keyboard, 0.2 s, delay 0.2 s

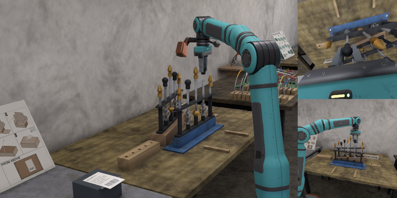R 267 313 1922, 0 100 0, -55 0 -84, 30. Base. Camera 1410, -1 23 97, 100 3 0

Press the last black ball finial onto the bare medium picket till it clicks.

> d1 f14 x30
